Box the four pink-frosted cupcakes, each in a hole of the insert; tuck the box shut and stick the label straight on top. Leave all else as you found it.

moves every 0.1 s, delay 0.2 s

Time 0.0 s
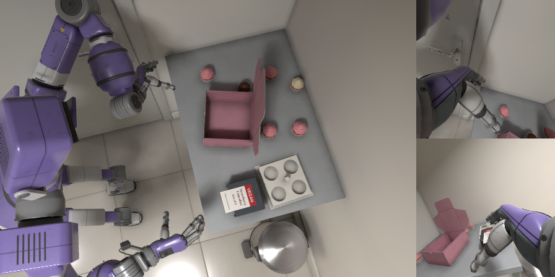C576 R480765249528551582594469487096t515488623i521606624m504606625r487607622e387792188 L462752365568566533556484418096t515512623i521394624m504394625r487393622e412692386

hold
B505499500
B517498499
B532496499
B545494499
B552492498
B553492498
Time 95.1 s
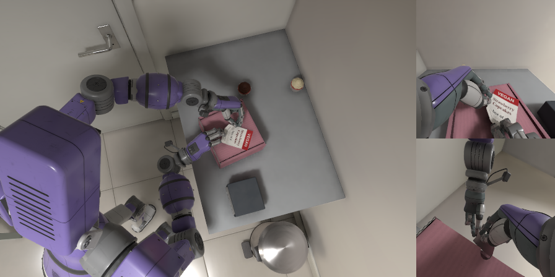C576 R512785323584537541531407520000t516543624i523554625m506551624r490542557e483771227 L527784332531582451411507454000t515458624i524449625m506450625r490459561e417729338

Rr500500501 L501510499r500499498
Ri499498500 L500509499
R500501500 Lt500494498
Lt500497499i500501500m500499501
Rt498505498i499497499r500500499 L498508499r500501501
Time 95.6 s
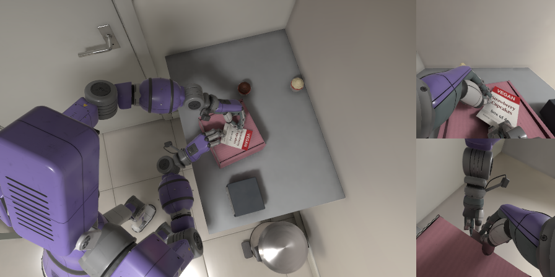C576 R511785322584536541531407519000t516543624i524554625m506551625r490542558e482771227 L528787331533581452412508454000t516458624i523448625m506453623r490458558e419732335

Lt500497499r500501502
L498507499
L498501501
Rt497504499 L497495504t500497499m500498502r500500501
L494493513m500499501
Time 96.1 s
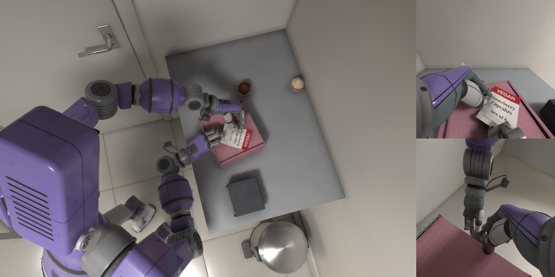C576 R511786322584536541531407520000t516543624i523554625m506551625r490542557e482771227 L528787331533581452412508454000t516458624i524448625m506452623r490459560e419732335

L490492522t500494497i499503498m500502499
L486494527t500494498i499503499r500499498
L485496527
L490502519r500499498
L494509510
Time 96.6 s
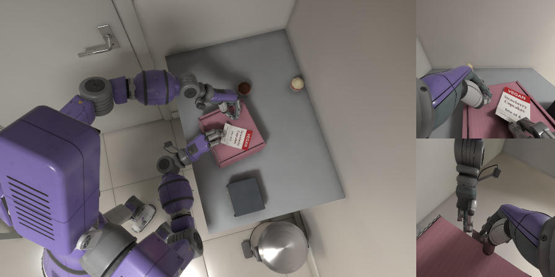C576 R511785322584536541531407519000t515543624i523553625m506551625r490542557e482771227 L523784341532582452412507454000t516457624i523448625m506451624r490458559e416731337

L498511504r500500499
L500508502t500498499i500502499m500501500r500501500
L500506500r500501501
Lt500497499r500501502
hold
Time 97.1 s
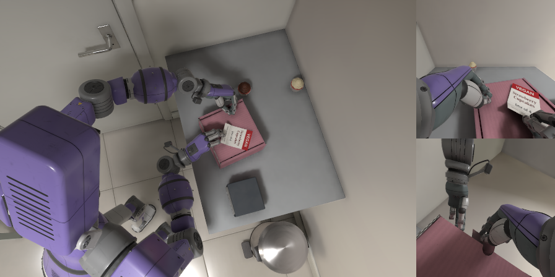C576 R511785322584536541531407519000t515543624i523553625m506551625r490542557e482771227 L521787345532581452412508454000t516458624i524448625m506451624r490458558e415733336

hold
R501499500 Lr500500501
R501497500 Lt500497499
R501495500
R501494500
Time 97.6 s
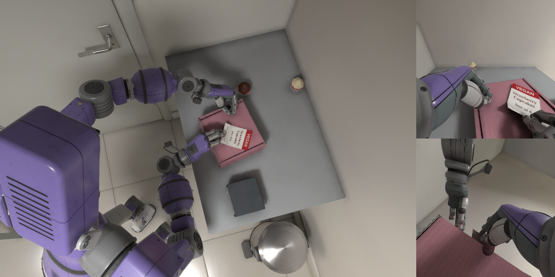C576 R511785322584537541531407520000t515543624i523553625m506551625r490542557e482771227 L521787345532581452412508454000t516458624i524448625m506452624r490459560e415734336

R501494500
R502495500
R502495500 Lm500499501
R502495500
R502495500i500498499m500496498r500501500
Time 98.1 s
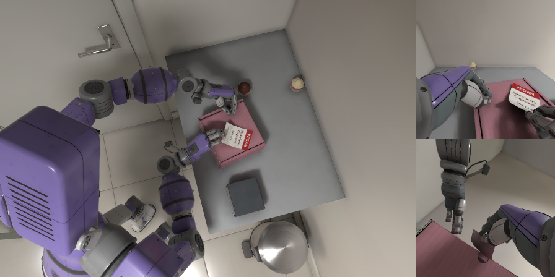C576 R512782322584537541531407520000t515543624i523553625m506551625r490542557e483771226 L521787345532582452412508454000t516458624i524449625m506452624r490459560e415734336

R502495500
R502494500
R502495500
R502495500
R502495500e506499500
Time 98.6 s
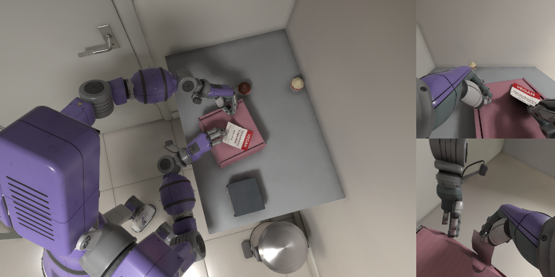C576 R513779322584537541531407520000t515543624i523553625m506551625r490543557e484771225 L521787345532582452412508454000t516458624i524449625m506451624r490459560e415734336

R502495500
R503495500 Lt500498499
R503494500
R502495500
R502495500 Lt500497499
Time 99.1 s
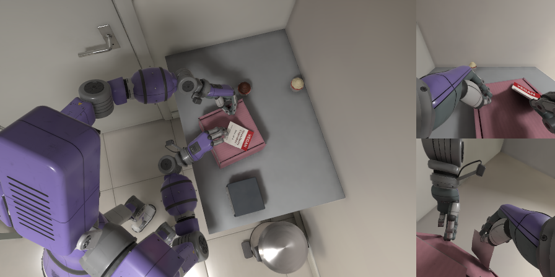C576 R514776322584537541531407519000t515543624i523553625m506551625r490543557e486771225 L521787345532582452412508454000t516458624i524449625m506451624r490459560e415734336

R503495500
R503495500
R503495500
R503496500
R502495500
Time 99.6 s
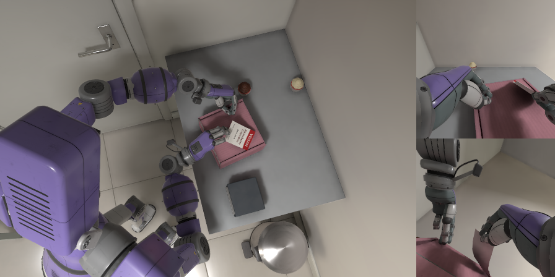C576 R515773321584536541531407520000t515543624i523553625m506550625r490543557e487771224 L521787345532582452412508454000t516458624i524449625m506452624r490459560e415734336

R501495500
R501495500
R501495501
R501495501
R501495500
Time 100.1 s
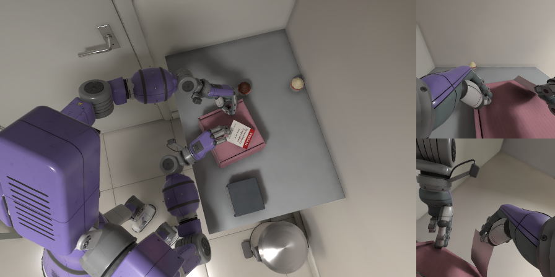C576 R516771321583537541531407519000t515543624i523553625m506550625r490543557e488770223 L521787345532582452412508454000t516458624i524449625m506451624r490459560e415734336

R500496500
hold
hold
R501497500
R501493500
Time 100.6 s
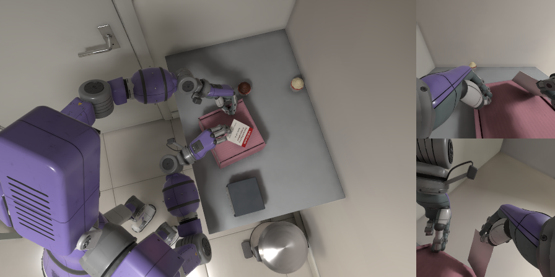C576 R516768321584537541531407519000t515543624i523553625m506550625r490543557e489770223 L521787345532582452412508454000t516458624i524449625m506451624r490459560e415734336

R500493500500499499500
R500495500499497498500
R500498500498496498500
R499500500498495498500
R499502499498493497500
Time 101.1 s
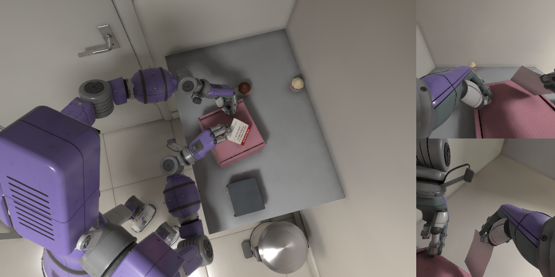C576 R516766321583535543529407521000t515543624i523553625m506550625r490543557e490770222 L521787345532582452412508454000t516458624i524449625m506451624r490459560e415734336

R499503499498491496500
R499504499497490495500
R499504499497490495500
R499504498496489495500
R499504498496488494500
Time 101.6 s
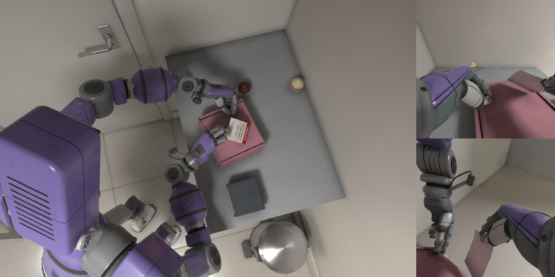C576 R515766321579532552520406528000t515543624i523553625m506550625r490543557e496768216 L521787345532582452412508454000t516458624i524449625m506451624r490459560e415734336

R500504498497488494500
R500504498496488494500
R499503498496488495500
R499503499496489495500
R500504499496489494500e519486493
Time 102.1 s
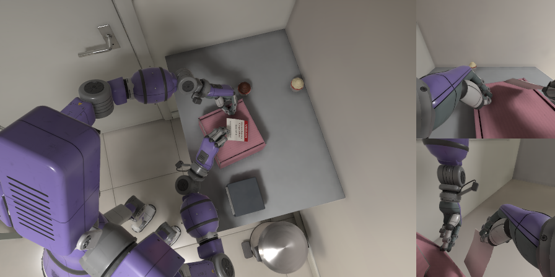C576 R514768320568528568500408538000t515543624i523553625m506550625r490543557e505763208 L521787345532582452412508454000t516458624i524449625m506452624r490459560e415734336

R500503499497488494500
R500504498497488495500
R499504498496489495500
R500503499497491495500
R500502500497492496500
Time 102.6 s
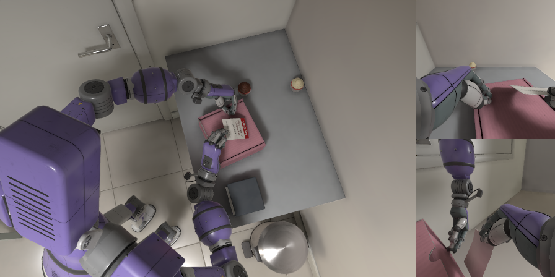C576 R513770319555527579481411543000t515543624i523553625m506550625r490543557e515756203 L521787345532582452412508454000t516458624i524449625m506452624r490459560e415734337

R500502500497493497500
R500502500498494498500
R500502500499495498500
R500501500499497498500
hold
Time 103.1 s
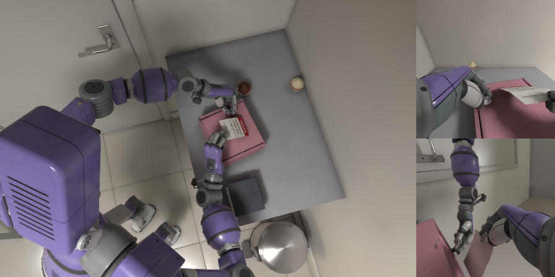C576 R512771319545527585470415543000t515543624i523553625m506550625r490543557e520751201 L521787345532582452412508454000t516458624i524449625m506451624r490459560e415734337

hold
hold
R502504502499498500500
R504508504498497501500
R503510504498498502500
R499510502498499503500
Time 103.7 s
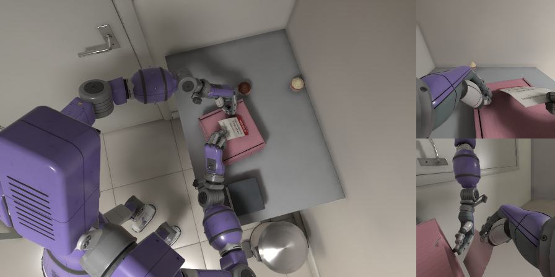C576 R512772319543528586467416543000t515543624i523553625m506550625r490543557e521749202 L521787345532582452412508454000t516458624i524449625m506451624r490459560e415734337

R497510500498499504500
R496510498497500504500
R496510498497500504500
R496510499498500505500
R497510499498500505500
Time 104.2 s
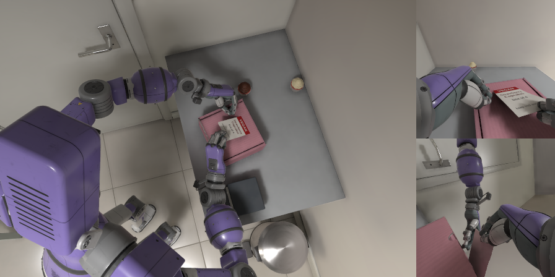C576 R512778320539534586471416546000t515543624i523553625m506550625r490543557e521750202 L521787345532582452412508454000t516458624i524449625m506452624r490459560e415734337

R498510499498500504500
R499509500498500503500
R499507500499500503500
R500504500499500502500
hold
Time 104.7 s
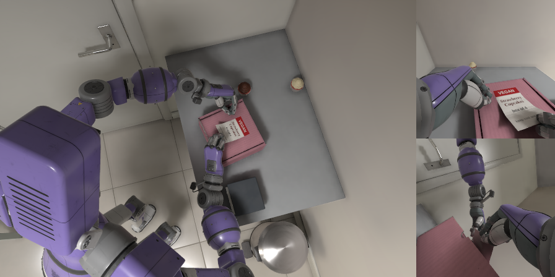C576 R510783319536540584478416549000t515543624i523553625m506550625r490543557e519752202 L521787345532582452412508454000t516458624i524449625m506452624r490459560e415734337

hold
hold
hold
L499496499t500496499m500500501e499493504
L501488496
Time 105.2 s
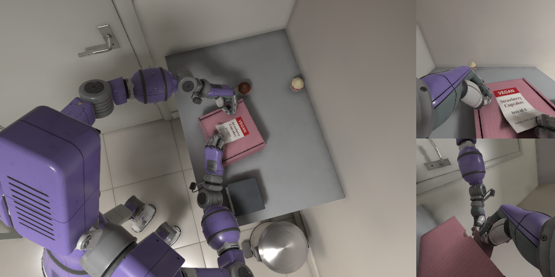C576 R510784319536541584479416550000t515543624i523553625m506550625r490543557e519752202 L521787345532582452412508454000t516458624i524449625m506451624r490459560e415734337

L507485487m500501499
L511490476m500501499
R500501500 L514493470
L514498471
L510506480
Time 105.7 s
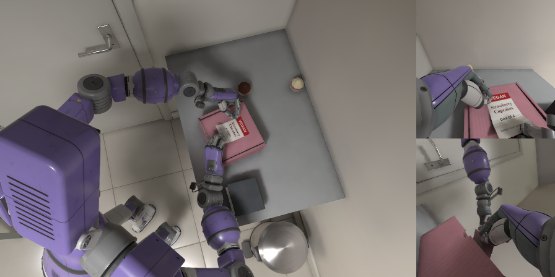C576 R510784319536541584479416550000t515543624i523553625m506550625r490543557e519752202 L523782340532582452412507454000t516458624i524448625m506451625r490459560e415730339

L505512490
L502514496
L501511499
L500510500
L499508500
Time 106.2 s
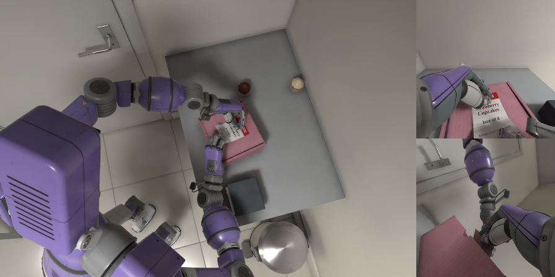C576 R510784319536541584479416550000t515543624i523553625m506550625r490543557e519752203 L528786330532582452412507454000t516458624i524448625m506451625r490459560e419731336

hold
hold
hold
R499499501t498503499m500497499
R497498501t499501500i500499500m500499500 L498507500
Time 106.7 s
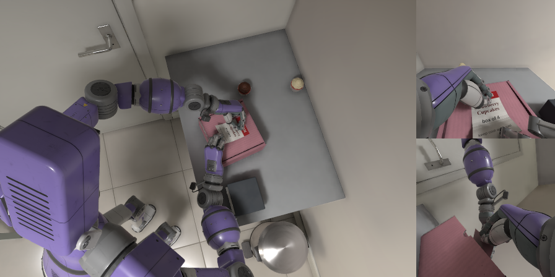C576 R510784319536541584479416550000t515543624i523553625m506550625r490543557e519752203 L528787330533581452412508454000t516458624i524448625m506452623r490459560e419732335

R496498501t500499500i500501500m500501500
R495498501t500499500i500502500m500502500
R495499501t500499499i500503500m500503500 Lt500497499
R496499500t501500499i500503500m500503500 Lm500499501
R497499499t502496499i500506500m500507500r500499501
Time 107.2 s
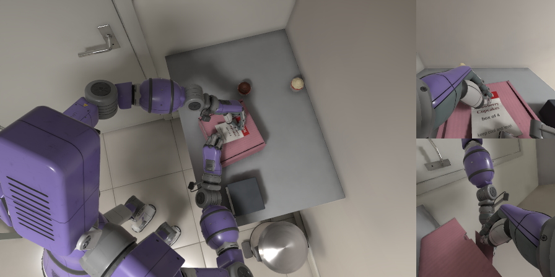C576 R508784319536541584479416550000t513539625i523554625m506552625r490543557e519752203 L528787330533581452412508454000t516458624i524448625m506452623r490459560e419732335

Rt502496499m500507500r500498504 Lt500497499
Rt502496499i500503501r500498506
Rt502498499r500499506 L498506501m500499502
R499500499t501500500r500500504
Rt500501500r500500503
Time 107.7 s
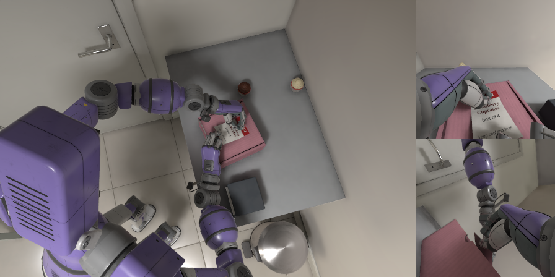C576 R507783319535541584479416550012t515532624i523560625m506560625r490541562e518752203 L528787330533581452412508454000t516458624i524448625m506452623r490459560e419732335

hold
Lt500497499
Ri500501500
hold
R501500501
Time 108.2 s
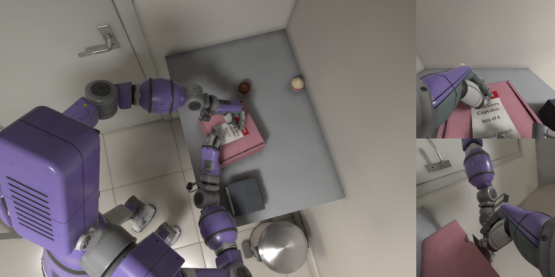C576 R507783319536541584479416550012t515533624i523560626m506560625r490540566e518752202 L528787330533581452412508454000t516458624i524448625m506452623r490459560e419732335

R501500502
hold
Lt500498499
Lm500498502
hold
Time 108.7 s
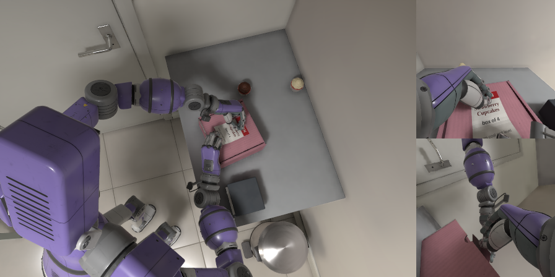C576 R507783319536541584479416550012t515533624i523561626m506560625r490540566e518752202 L528787330533581452412508454000t516458624i524448625m506452623r490459560e419732335

R500500500
R498501499 Lt500497499
R497501499
R497500499
R498500499
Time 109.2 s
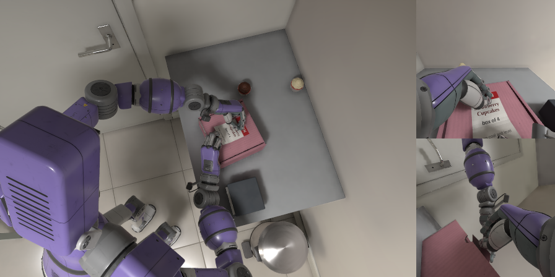C576 R507783319536541584479416550012t515533624i523561626m506560625r490540566e518752202 L528787330533581452412508454000t516459624i524449625m506453623r490459560e419732335

hold
R500500500
hold
hold
R499493496t500494501i500506500m500507501 L498500500e499495503
R498486491t500488501i500512500m500512501 L497493500
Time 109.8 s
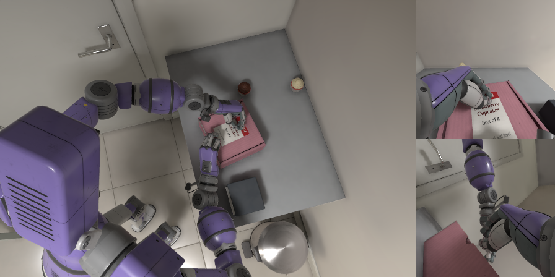C576 R506783318536541584479416550012t515533624i523561626m506560625r490540566e518753202 L528787330533581452412508454000t516459624i524449625m506452623r490459560e419732335

R503481484499502504500t500484500i500516500m500517500 L491491496
R509480477498503508500t500486500i500513500m500513500 L484493492
R515481473496504511500e512477474 L483500492
R519483473496505513500e513474475 L487507494
R523484473496506514500e512471475 L492512496m500500499
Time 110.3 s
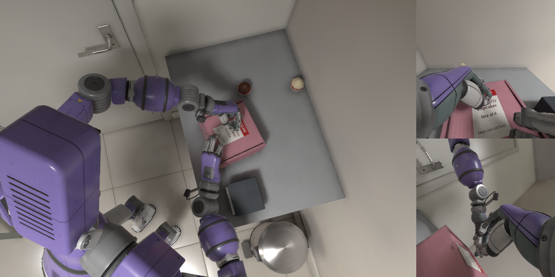C576 R508775310535546582488416553046t515517625i523578626m506578625r490540566e520748194 L523784329532582452412508454000t516458624i524449625m506451625r490459560e415729339

R523485473496506514500 L497513498
R520486476496505513500 L500508499
R517488479496505511500 Lm500500501
R512492485497504508500 L499506500t500497499
R509495490498502505500
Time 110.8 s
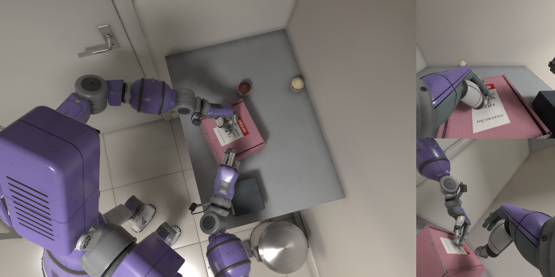C576 R519766295529561574515421559050t515514625i523579626m506579626r490540566e526732180 L521787327533581452412508454000t516458624i524449625m506451623r490459560e412731339

R505497496499501503500
L499505500
L499499500
L497493499
R500500500 L490490495
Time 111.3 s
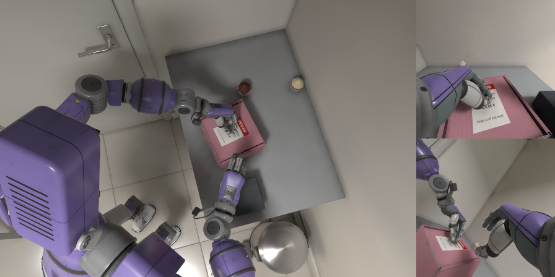C576 R522765291526565572522424561050t515514625i523579626m506579626r490540566e528725176 L521787327532582452412508454000t516458624i524449625m506452624r490459560e412731339

L482493491
L480501490
L484507492e485503501
L491512496e493503500
L497513498e499504498
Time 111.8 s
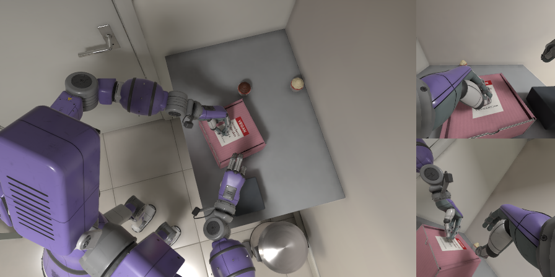C576 R522764291526564572522423561050t515514625i523579626m506579626r490540566e528725176 L513785324532582452412507454000t516458624i524449625m506451625r490459560e404731341

L500509500
L499506500
hold
hold
hold
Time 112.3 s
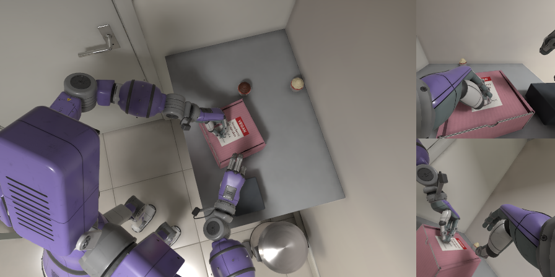C576 R522765291526564572522424561050t515514625i523579626m506579626r490540566e528725176 L512788323533581452412508454000t516458624i524449625m506452623r490459560e403732341

L499498500t500499500i500499500m501497502r500500501
L497489500t500511501i501488501m501485503r500501503
L491479501t500523501i501479501m501474502r500501505
L482473504t500526500i500477500m500473500r500501505
L473472505i499483500r500500503
L468474505t499509499i499491499
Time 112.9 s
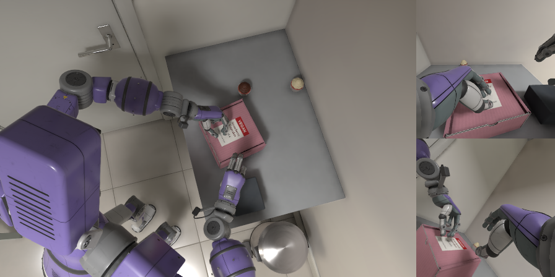C576 R522765291526564572522423561050t515514625i523579626m506579626r490540566e528725176 L509782324532582452412507454025t516473625i525434626m507433626r490460564e400730342

L468477505t499503500
L472480505
L480485503
L487490502e487489502
L494495501
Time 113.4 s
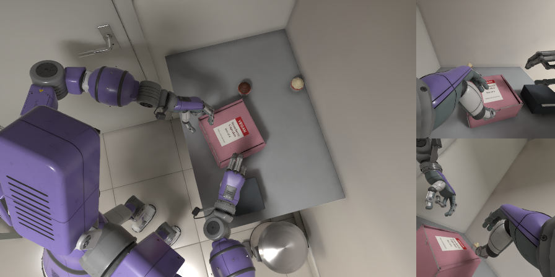C576 R522765291526564572522423561050t515514625i523579626m506579626r490540566e528725176 L493769327532582452412508453050t515486624i524421625m507421625r490460566e383722346

L498499501
hold
hold
hold
hold
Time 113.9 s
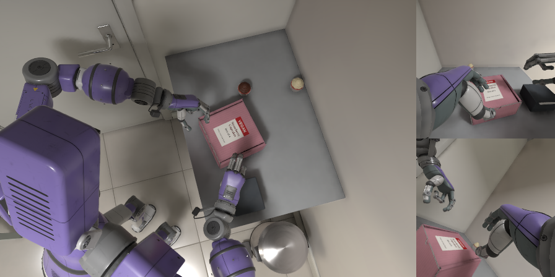C576 R522765291526564572522424561050t515514625i523579626m506579626r490540566e528725176 L491767327532582452412507454050t515486624i524421625m507420625r490460566e380719347

hold
hold
hold
hold
hold
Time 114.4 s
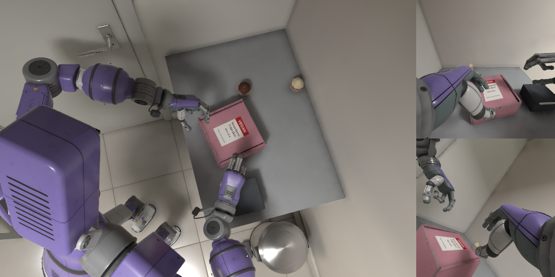C576 R522765291526564572522424561050t515514625i523579626m506579626r490540566e528725176 L491767327532582452412507454050t515486624i524421625m507420625r490460566e380719347

hold
hold
hold
hold
hold
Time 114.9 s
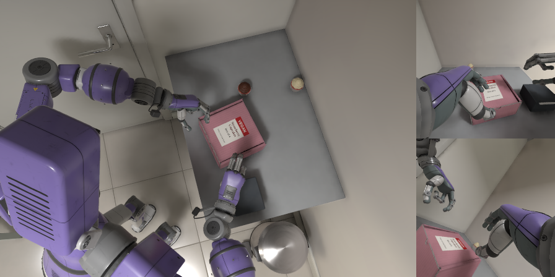C576 R522765291526564572522424561050t515514625i523579626m506579626r490540566e528725176 L491767327532582452412507454050t515486624i524421625m507420625r490460566e380719347

done
